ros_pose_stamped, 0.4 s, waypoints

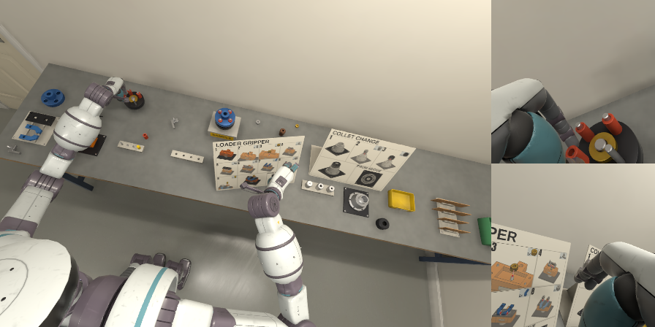R 567 -517 246, 30 -17 -94, 81 -48 35, 119, tips 21 -14 152, 30 130 154, 6 130 155. L 866 342 98, 14 8 -99, -95 -29 -15, 5, tips 22 -40 153, 24 -75 155, 9 -56 79. Base. Camera 231 -329 1169, 37 -3 -93, 20 -97 11
right_pose: {position: {x: 0.5674, y: -0.5174, z: 0.2457}, orientation: {x: 0.855, y: 0.489, z: 0.090, w: 0.150}}
right_gripper: {position: 0.1190}
right_thumb: {thumb_x: 0.0213, thumb_y: -0.0135, thumb_z: 0.1519}
right_index: {index_x: 0.0299, index_y: 0.1296, index_z: 0.1536}
right_middle: {middle_x: 0.0058, middle_y: 0.1303, middle_z: 0.1545}
left_pose: {position: {x: 0.8665, y: 0.3424, z: 0.0984}, orientation: {x: -0.802, y: 0.592, z: -0.029, w: 0.074}}
left_gripper: {position: 0.0047}
left_thumb: {thumb_x: 0.0216, thumb_y: -0.0400, thumb_z: 0.1529}
left_index: {index_x: 0.0240, index_y: -0.0746, index_z: 0.1545}
left_middle: {middle_x: 0.0090, middle_y: -0.0556, middle_z: 0.0789}
base: {forward: 0.0000, left: 0.0000, turn_left: 0.000}

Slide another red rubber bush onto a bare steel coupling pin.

right_pose: {position: {x: 0.5675, y: -0.5174, z: 0.2459}, orientation: {x: 0.855, y: 0.489, z: 0.090, w: 0.150}}
right_thumb: {thumb_x: 0.0213, thumb_y: -0.0134, thumb_z: 0.1520}
right_index: {index_x: 0.0300, index_y: 0.1295, index_z: 0.1536}
right_middle: {middle_x: 0.0057, middle_y: 0.1302, middle_z: 0.1545}
left_pose: {position: {x: 0.8667, y: 0.3426, z: 0.0881}, orientation: {x: -0.802, y: 0.592, z: -0.030, w: 0.075}}
left_gripper: {position: 0.0000}
left_thumb: {thumb_x: 0.0225, thumb_y: -0.0506, thumb_z: 0.1502}
left_index: {index_x: 0.0259, index_y: -0.0648, index_z: 0.1517}
left_middle: {middle_x: 0.0090, middle_y: -0.0558, middle_z: 0.0790}
base: {forward: 0.0001, left: -0.0001, turn_left: 0.000}
